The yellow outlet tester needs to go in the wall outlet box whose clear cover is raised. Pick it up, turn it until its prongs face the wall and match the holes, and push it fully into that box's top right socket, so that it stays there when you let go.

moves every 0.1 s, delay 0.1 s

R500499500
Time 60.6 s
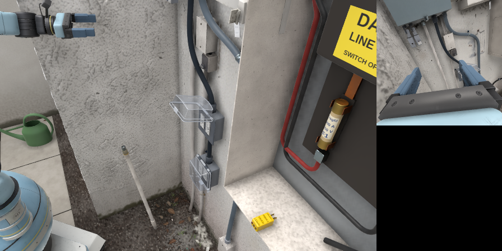C541 R419599504597507521520512403094e311564397

R503501493500500501500
R509505483499499502495
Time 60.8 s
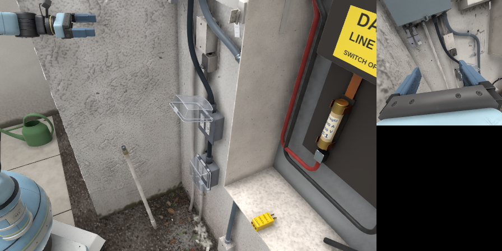C541 R419599503597508521520512403094e311564396

R516510471498498504500
R522514462497497506497
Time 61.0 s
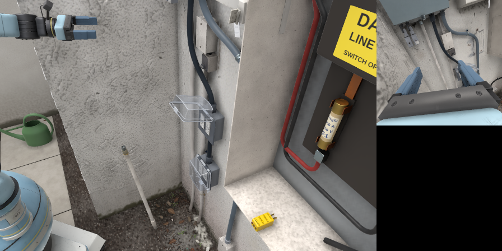C541 R421601499597509522521512403089e310564395

R525515456497497506500
R526517454497497506497
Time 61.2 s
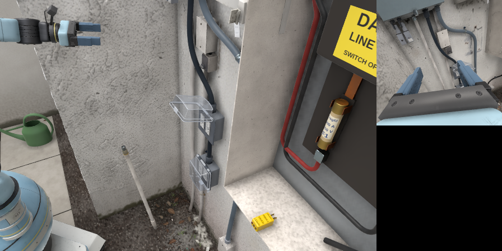C541 R427604490596514524523511403086e308565391

R526517454497497507500e493504483
R525517453497497507497
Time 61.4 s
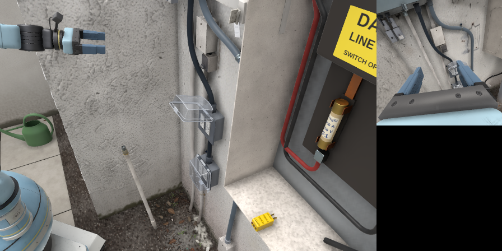C541 R434609478594520526525509404083e305566386

R525516453497497506500
R526517453497498506497
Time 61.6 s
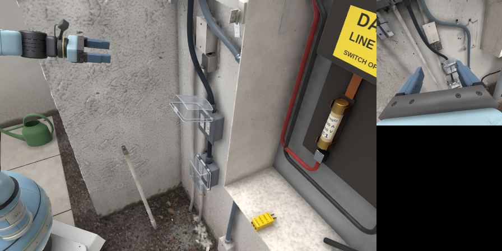C541 R439612471593524528526508404080e305567384

R526517454497497507500
R526517454497497507497
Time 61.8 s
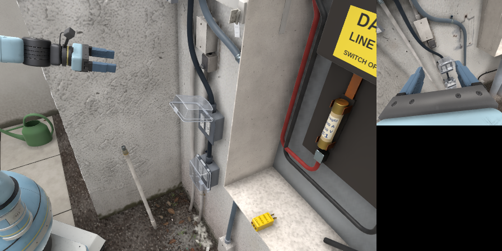C541 R446616459591530529528507404077e304567383

R525517453497497507500
R526517454497498506497
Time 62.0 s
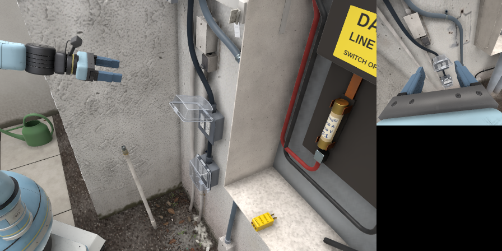C541 R452620449588535531530506405074e304566385

R526516454497498506500
R526517454497497507497
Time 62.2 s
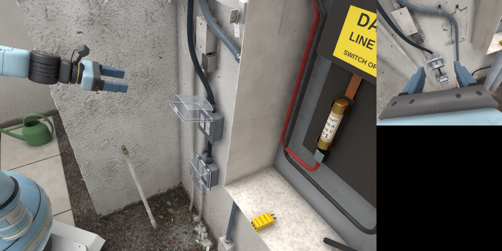C541 R458624439586540531532506405071e307566386

R525516453497497506500
R525517453497498506497
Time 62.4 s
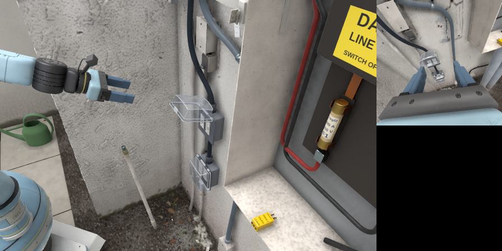C541 R464628429583545532534505406068e312565390

R526517454498498505500
R526516454498498504497
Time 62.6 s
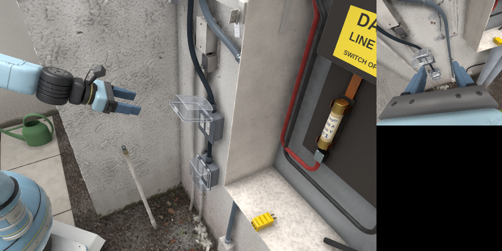C541 R468631422581548533535505406065e314565392

R526515454498498503500
R525514456498498502500
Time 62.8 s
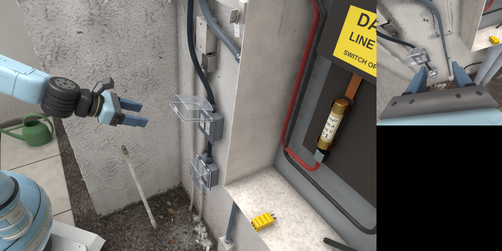C541 R475635410579551534537504407062e327564407

R526514455499498500497
R526514454
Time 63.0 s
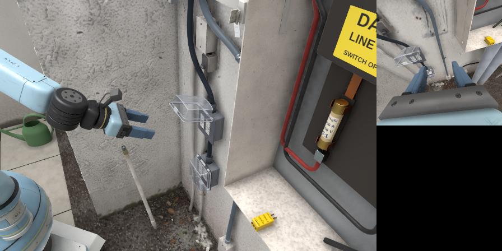C541 R481638401578552535538504408059e339566419

R527515453499499498497
R526515453500499497500
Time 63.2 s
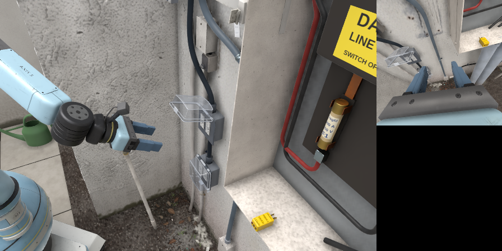C541 R486641394578551535539503408056e346568423

R528515455500499496497
R530515456500499496500
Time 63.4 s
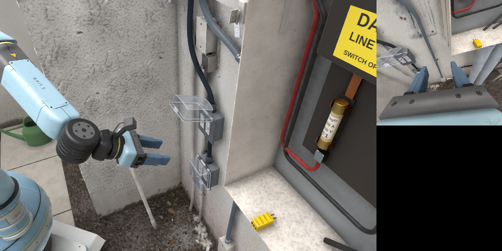C541 R493645381580549536540502408053e366575425

R532516459501499495496e559530489
R534518461501499495500
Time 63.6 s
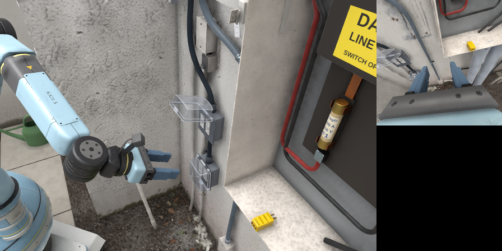C541 R501649372581546537541501409049e379581423

R538519465501499495500
R540519467501500495500
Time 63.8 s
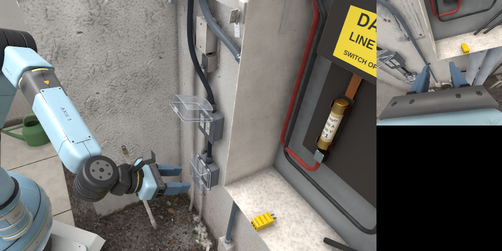C541 R509653365582543538542501409049e390588419

R542520472502500494500
R544520477502500493500e542538478
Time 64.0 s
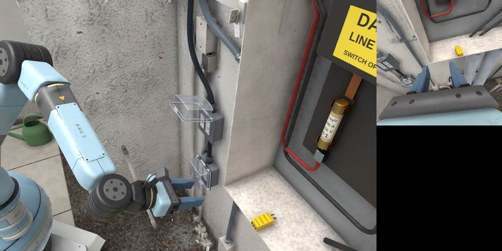C541 R516657360583541539542500409049e395592417

R546521481502500493500e539540479
R546521486502500494500e535539479
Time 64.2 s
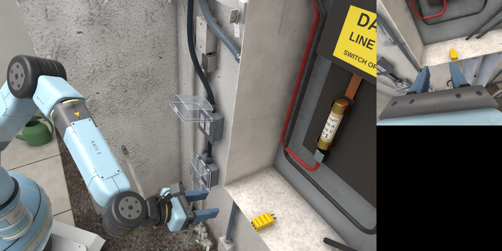C541 R526661356584536539542500409049e404600412

R540518488502501495500e528534481
R530513492502501496500e520526486
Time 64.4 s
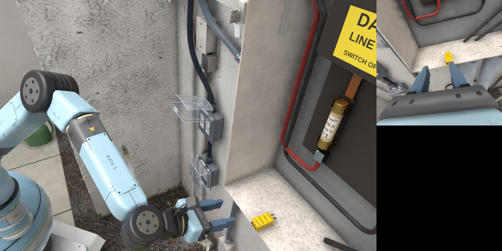C541 R535666353586532540543500410049e412609407

R519506496502501496500
R511502499
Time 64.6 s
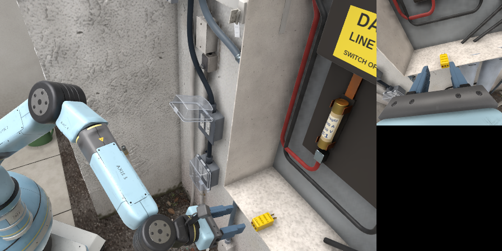C541 R542670351587529540542500409049e418616403

R506500499
R503500500
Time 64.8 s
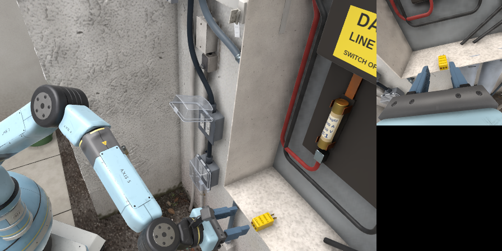C541 R543670351587528540542500409049e418617403

hold
R500498501
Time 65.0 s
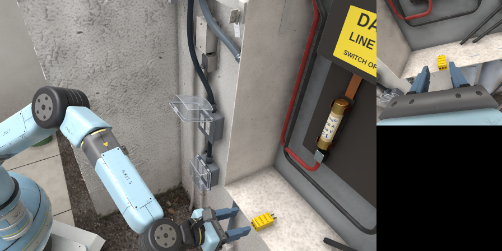C541 R544671351587528540542500409049e419618402

hold
hold
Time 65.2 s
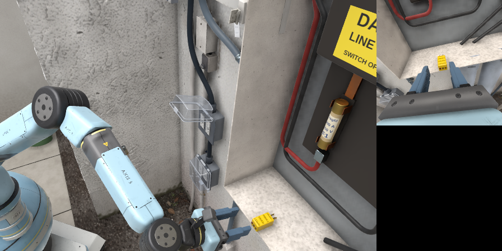C541 R544670351587528540542500409049e419618402

hold
hold
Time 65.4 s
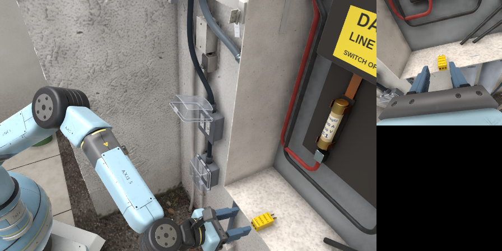C541 R544671351587528540542500409049e419618402

hold
hold
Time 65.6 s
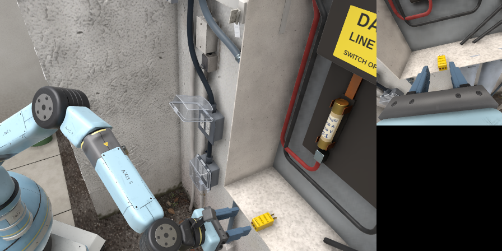C541 R544670351587528540542500409049e419618402

R499496500
hold
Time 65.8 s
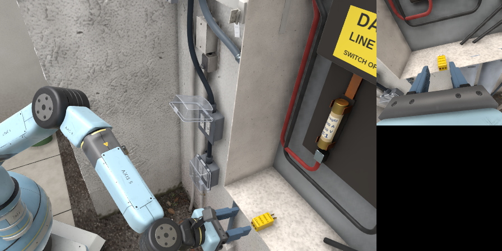C541 R544670351587528540542500409049e419618402

hold
hold
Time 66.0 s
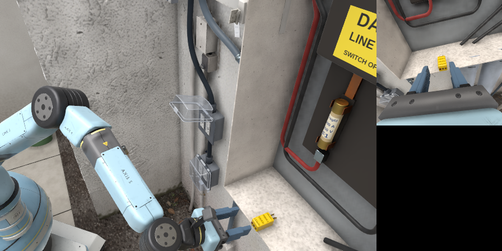C541 R544670351587528540542500409049e419618402

R507504501
R515509502
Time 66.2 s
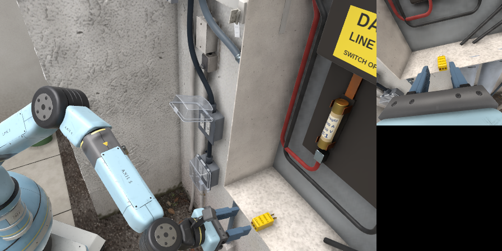C541 R544670351587528540542500409049e419618402

R519511503
R518508504500501499500
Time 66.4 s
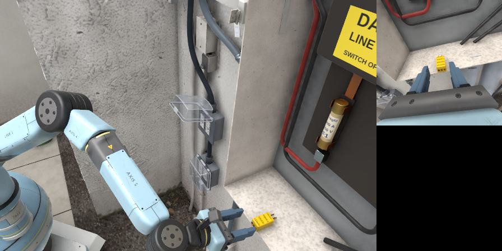C541 R549673352587528540542500409049e422622401

R518506506
R518505507
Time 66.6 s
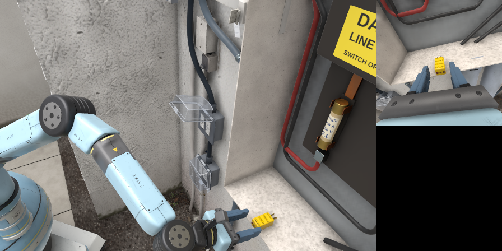C541 R552675353588527540541500409049e422624401

R517503507
R514503506
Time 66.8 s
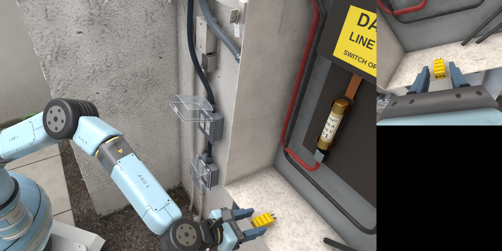C541 R557676355588527540541500409049e425628401

R508501504
hold
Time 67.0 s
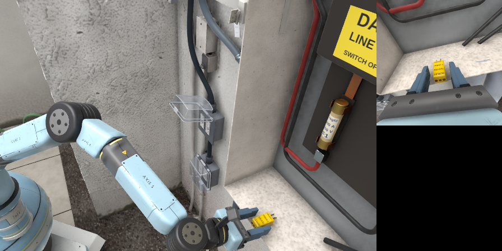C541 R559677356588527540541500409049e425629401

hold
R499498500500500500460
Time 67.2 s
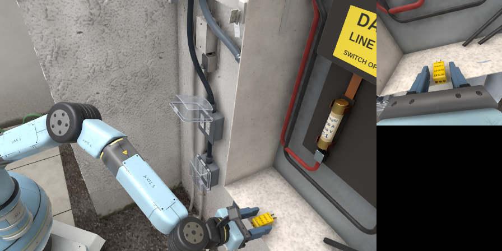C541 R559677356588527539541500409049e426629401

R499498500500500500460
R499498500500500500460
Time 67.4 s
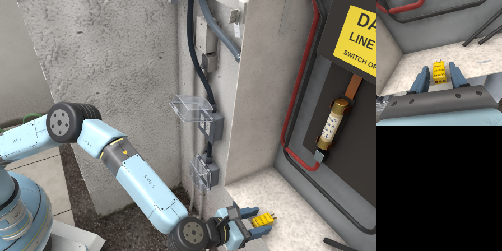C541 R559677356588527540541500409046e426629401

R499498500500500500460
hold
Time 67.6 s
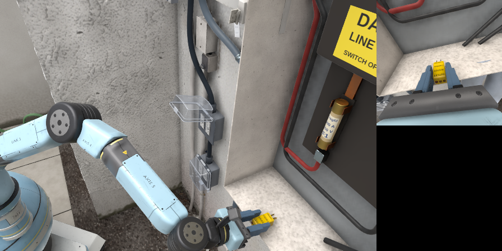C541 R559677356588527540541500409030e426629401

hold
hold
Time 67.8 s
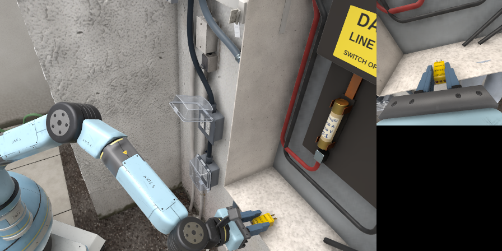C541 R559677356588527539541500409029e426629401

R499492500
R499486500
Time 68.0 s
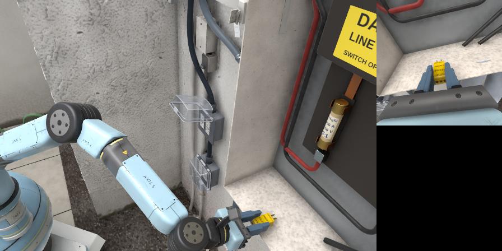C541 R559676356588527540541500409029e426629401

R498484500
R498487500
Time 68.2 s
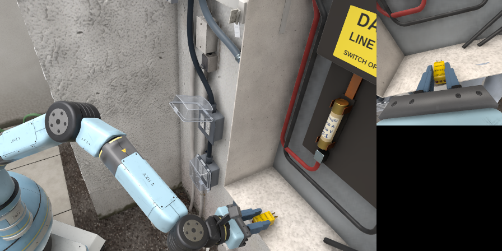C541 R559673355588528539541500409029e425628401

R499491501
hold
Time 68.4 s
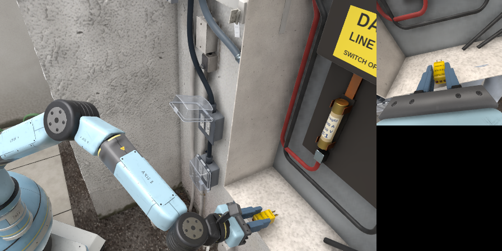C541 R559672355588527539541500409029e425627401

hold
R499498500
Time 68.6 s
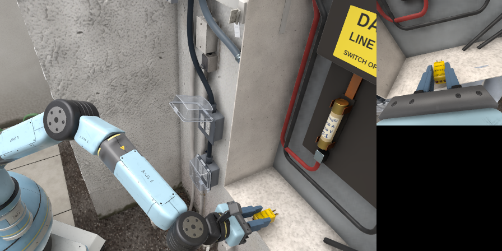C541 R559672356588527539541500409029e424627401

hold
R493497497
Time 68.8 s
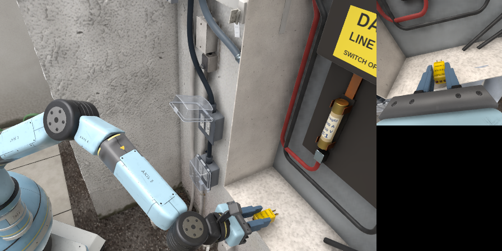C541 R559672356588527539541500409029e424627401

R481497492
R467496490
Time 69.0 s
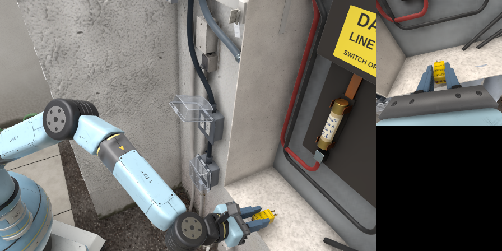C541 R556671354588527539541500409029e423625401

R455496492
R450498503e481470516
